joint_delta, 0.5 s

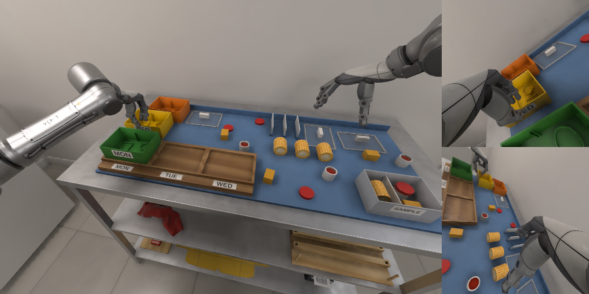R joints 57 86 -35 121 93 -67 17, 589 -326 214, 0 0 -100, 82 57 0, 104, tips 9 -10 133, 25 112 135, 6 113 135, -11 113 131. L joints 50 57 -38 104 53 -72 37, 734 298 91, 6 -1 -100, -98 20 -6, 22, tips 15 -32 134, 25 -70 135, 7 -70 135, -11 -43 72. Torso joints 639. Base. Head 0 42. Camera 139 -1 494, 74 0 -67, 0 -100 0

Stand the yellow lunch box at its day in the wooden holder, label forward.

Rt500500500i500500500m500500500r500500500 L488496497497489512499499t500500500i500500500m500500500r500500500 B500500500
